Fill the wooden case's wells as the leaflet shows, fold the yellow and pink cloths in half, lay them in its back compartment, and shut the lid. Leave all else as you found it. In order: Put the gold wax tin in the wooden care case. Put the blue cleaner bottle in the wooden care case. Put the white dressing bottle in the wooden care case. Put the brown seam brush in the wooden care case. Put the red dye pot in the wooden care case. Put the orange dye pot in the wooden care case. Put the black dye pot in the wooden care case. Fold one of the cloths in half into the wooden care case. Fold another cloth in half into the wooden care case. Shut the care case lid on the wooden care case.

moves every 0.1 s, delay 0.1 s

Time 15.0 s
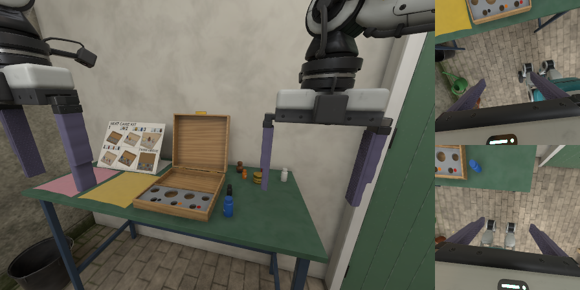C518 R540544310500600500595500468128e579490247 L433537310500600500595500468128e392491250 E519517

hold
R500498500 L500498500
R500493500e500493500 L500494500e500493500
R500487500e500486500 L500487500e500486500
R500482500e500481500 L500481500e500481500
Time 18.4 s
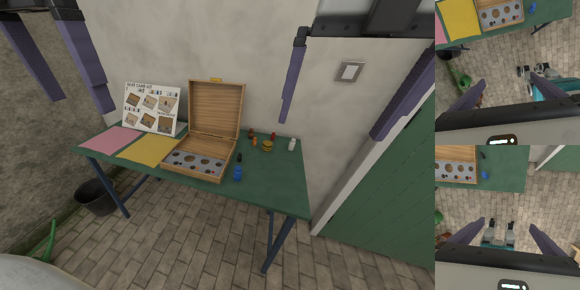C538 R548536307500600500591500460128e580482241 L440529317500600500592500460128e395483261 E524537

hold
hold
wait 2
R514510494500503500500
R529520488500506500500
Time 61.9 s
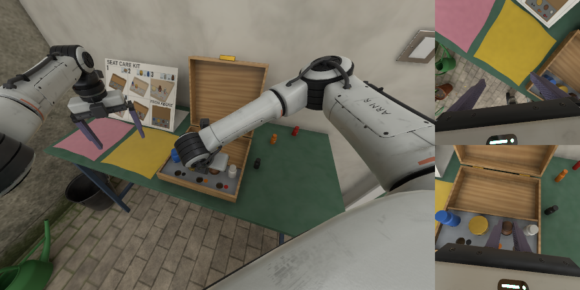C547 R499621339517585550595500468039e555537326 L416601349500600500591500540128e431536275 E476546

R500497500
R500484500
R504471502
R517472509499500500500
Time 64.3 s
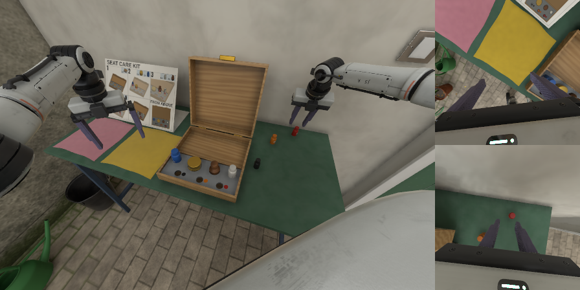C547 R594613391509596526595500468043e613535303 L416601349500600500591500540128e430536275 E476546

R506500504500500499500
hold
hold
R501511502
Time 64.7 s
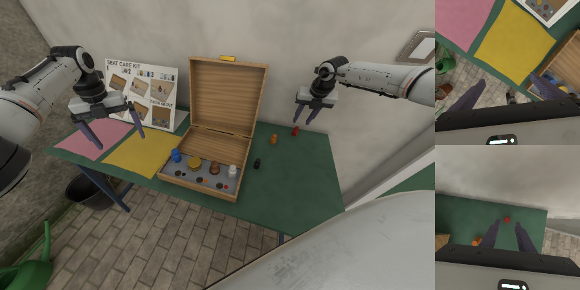C547 R597613393509596526595499468043e612535304 L416602349500600500591500540128e430537275 E476546

R503522505 Le505498501
R503526506500500501500
R502525506
R502523506 Le504499501
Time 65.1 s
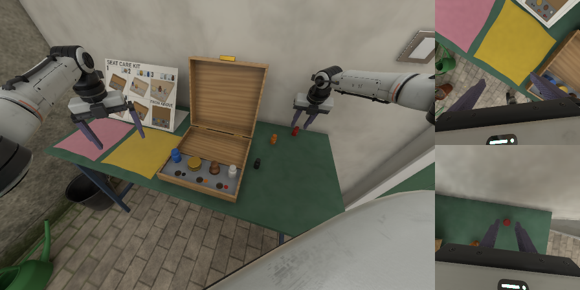C547 R598622395509596526595500468043e610537306 L416601349500600500591500540128e430537275 E476546

R501520506
R501512504
hold
hold
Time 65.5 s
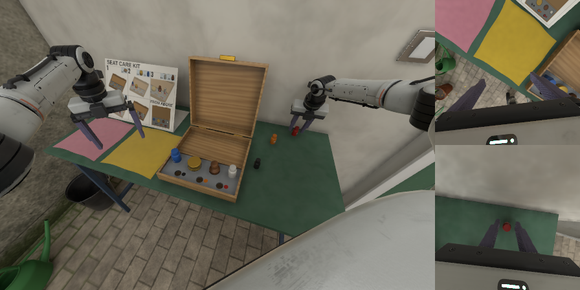C547 R599629397508596526595500468043e606540309 L416601349500600500591500540128e431536275 E476546

hold
hold
R501500500500500500473
hold
hold
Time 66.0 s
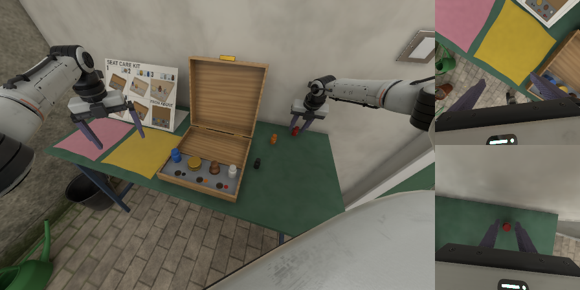C547 R599629397508596526595500468043e606540309 L416601349500600500591500540128e431536275 E476546

hold
hold
R500501499
hold
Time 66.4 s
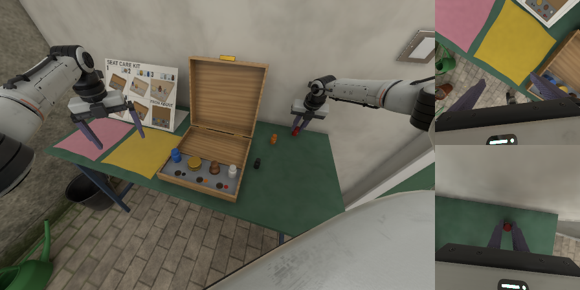C547 R599629397508596526595500468022e606540309 L416601349500600500591500540128e431536275 E476546

R500501499500500500494
R497493497
R491481492
R481476483
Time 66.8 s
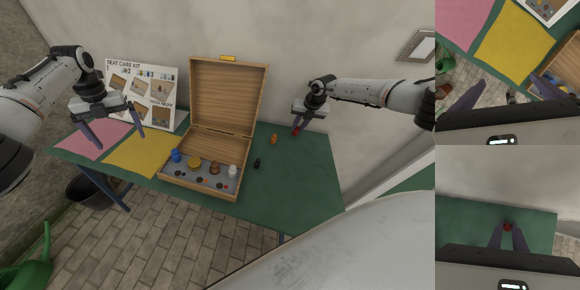C547 R598627396509596526595500468022e607540308 L416601349500600500591500540128e431536275 E476546

R469481472
R462487466
R461490464499500500500
R460491464
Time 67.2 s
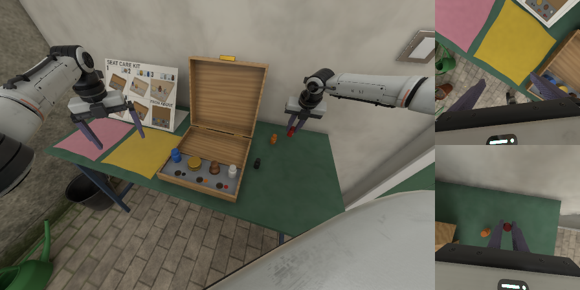C547 R584619383509596527595500468022e614536302 L416601349500600500591500540128e431536275 E476546

R460491464e502494497
R460491464
R460490464
R460490463
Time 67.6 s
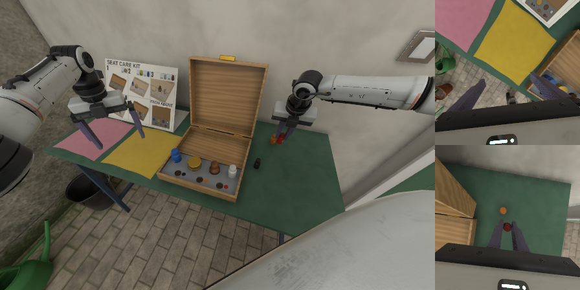C547 R566614368509596527595500468022e616534300 L416601349500600500591500540128e430536275 E476546

R460491463
R460491464 Le504498501
R460490464
R460490464e478490517
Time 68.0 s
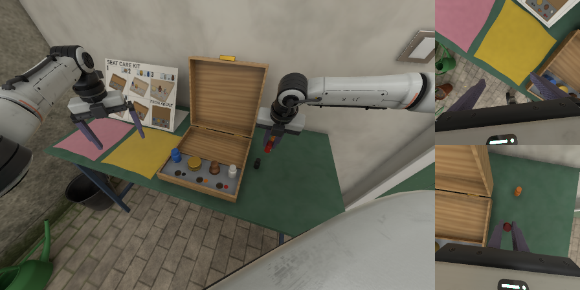C547 R549610351509596527595500468022e612533304 L416601349500600500591500540128e430537275 E476546

R459491465e473488520 Le503499501
R459492466e468489522
R458494467e462490522
R456496468
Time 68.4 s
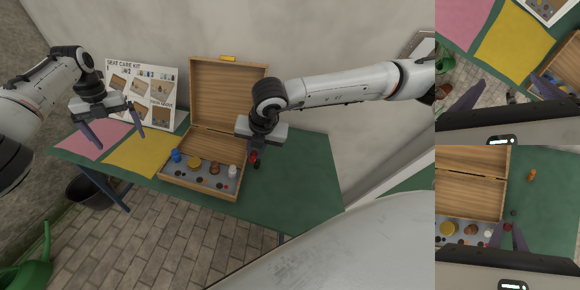C547 R531606336509596527595500468022e601529313 L416601349500600500591500540128e430536275 E476546

R454498471
R454506476
R456517481 Le505498501
R466526488
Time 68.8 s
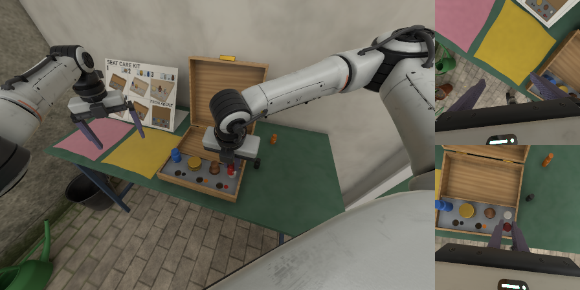C547 R510607324509596526595500468022e579526322 L416601349500600500591500540128e429537275 E476546

R484533495
R496528499
R500514500 Le505498501
R500504500
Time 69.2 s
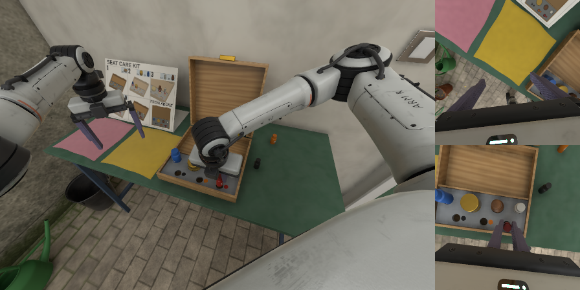C547 R504619322509596526595500468022e567532325 L416601349500600500591500540128e429537275 E476546

hold
hold
hold
R501506501
R501513502
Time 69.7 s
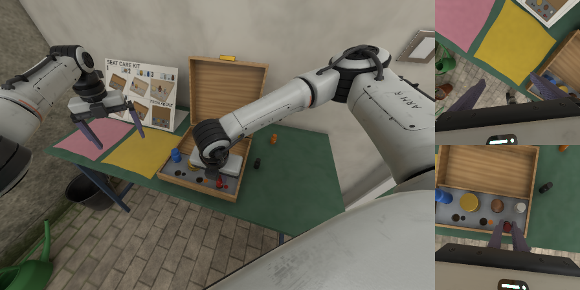C547 R504620322508596526595500468022e567533325 L416601349500600500591500540128e430536275 E476546

R501516501 Le504498501
R500515500
R500509500
hold
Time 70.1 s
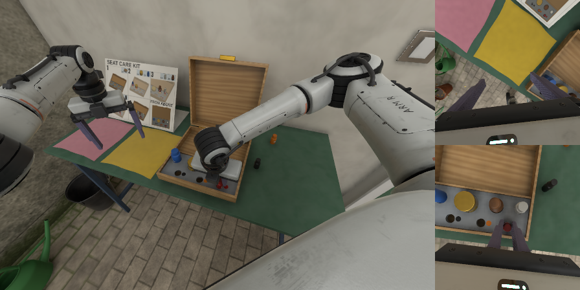C547 R504626322509596526595500468022e566536325 L416601349500600500591500540128e430536275 E476546

R500500500
hold
hold
R500500500500500500516
hold
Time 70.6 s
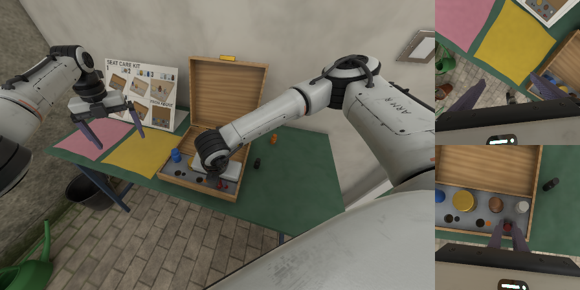C547 R504627322508596526595500468022e566537325 L416601349500600500591500540128e430536275 E476546

hold
hold
hold
hold
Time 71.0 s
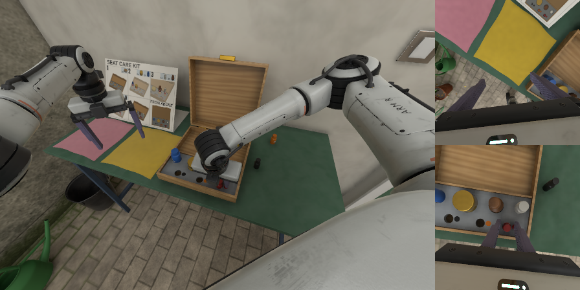C547 R504627322508596526595500468038e566537325 L416601349500600500591500540128e430537275 E476546

R500497500
R500483501e501487500 Le505498501
R503469503500501500500
R515467511498505501500
R528473520497509502500
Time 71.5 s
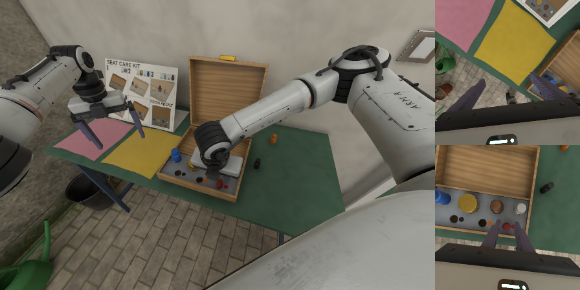C547 R505619323508596526595501468038e568532325 L416601349500600500591500540128e430536275 E476546

R536481527496512503500 Le504498501
R540486530496513503500
R541488531496513503500
R541489530496513502500
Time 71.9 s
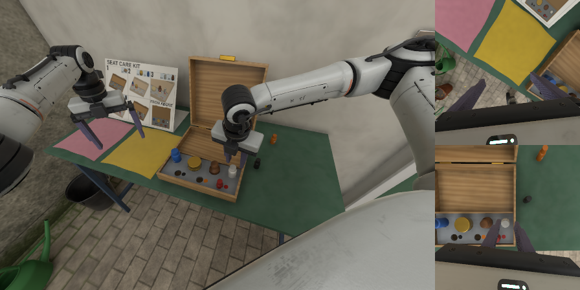C547 R519610334508598520588502452038e588529319 L416601349500600500591500540128e430536275 E476546

R540489531496513502500
R541490532496514503500
R541490532496513503500e521499485 Le504498501
R540491532496512503500
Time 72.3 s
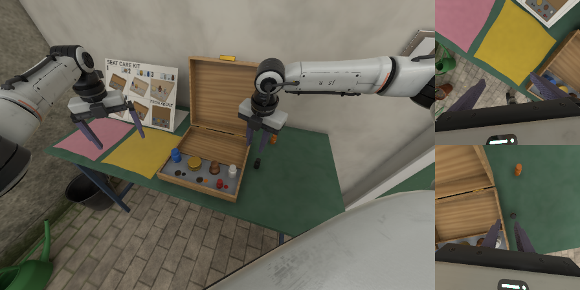C547 R538605348506599511576503435038e603530311 L416601349500600500591500540128e429537275 E476546

R540492532497512502500
R540493533497512502500
R539495534497510502500
R536499536498509502500
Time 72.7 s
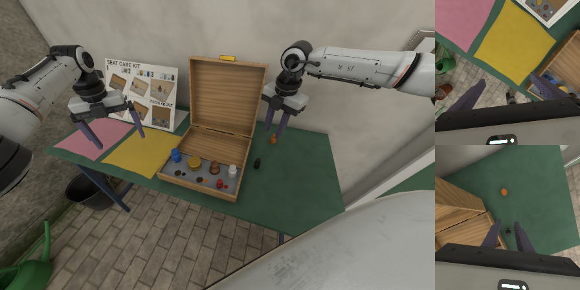C547 R556601362503600504563501422038e608531307 L416601349500600500591500540128e430536275 E476546

R527508538498508501500 Le504498501
R517517538499506500500
R506528526500503500500
R499532512
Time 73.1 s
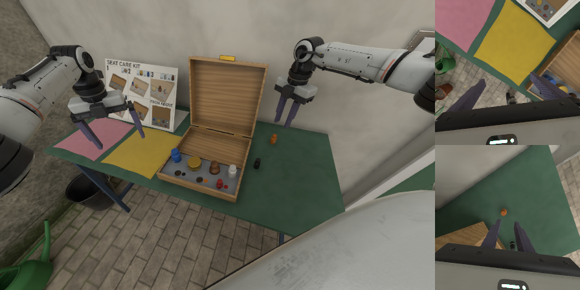C547 R568604378500600499553500415038e602532312 L416601349500600500591500540128e430536275 E476546

R498521504
R499507501
R499501500 Le504498501
hold
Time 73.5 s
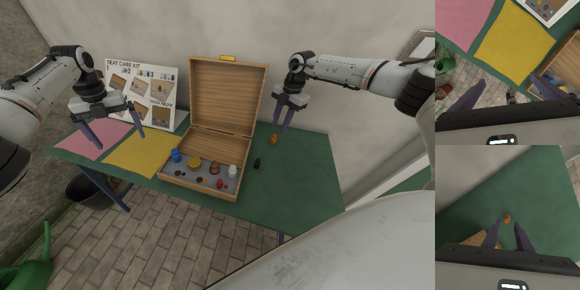C547 R568613381500600500552500415038e600535314 L416601349500600500591500540128e429537275 E476546

hold
R498511500500500500506
R497523500e495505502
R498527500e495506503
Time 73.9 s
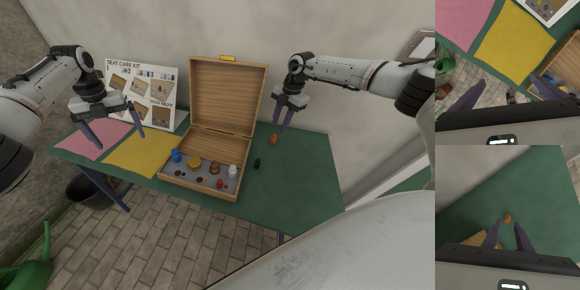C547 R568615381500600500552500415038e599536314 L416601349500600500591500540128e431536275 E476546

R499525500
R501524500 Le504500501
R500521500
R500513500
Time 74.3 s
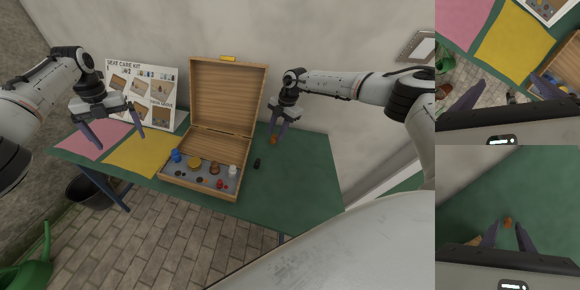C547 R567627381500600500552500415044e597540315 L416601349500600500591500540128e430536275 E476546

R500504500
hold
hold
hold
